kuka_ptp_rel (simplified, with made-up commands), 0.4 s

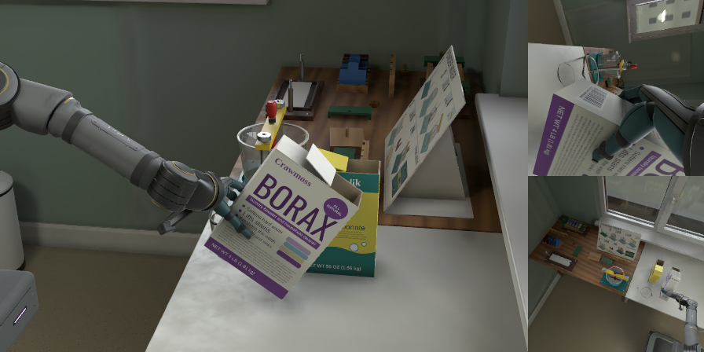R joints -79 56 -65 103 -50 -64 29, 500 359 160, 57 28 -77, -13 96 26, 65, tips 9 -11 102, 24 69 107, 4 65 105. Torso joints 541. Base. Camera 747 -875 821, -16 89 -42, 99 16 -1

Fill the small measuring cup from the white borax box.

PTP_REL {A1 -5.71, A2 -9.51, A3 -6.77, A4 -1.95, A5 -17.69, A6 -3.35, A7 23.50}
GRIP(49.7)
